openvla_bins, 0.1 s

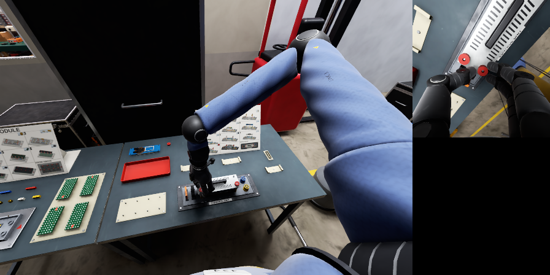R -25 241 724, 1 73 69, 67 51 -55, 21, tips 0 -22 176, 15 21 178, -15 21 178. Base. Head -12 43. Camera 777, 0 -73 -68

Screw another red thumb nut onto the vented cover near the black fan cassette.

128 129 129 128 128 128 35 128 128 128 128 128 128 128 128 128 128 128 128 128 128
